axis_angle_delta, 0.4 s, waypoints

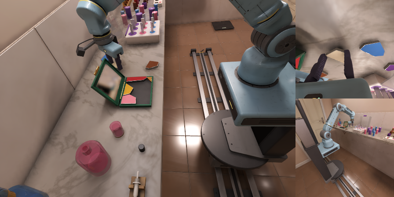R 657 53 917, 0 0 -100, 75 -66 0, 48. Base. Camera 432 563 1261, 14 -66 -74, -99 -8 -12

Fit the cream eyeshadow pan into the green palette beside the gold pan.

position: -1.5 2.1 5.4; rotation: 0.00 -0.01 1.00 13.9; gripper: 4.3
base: 0.0 0.0 0.0
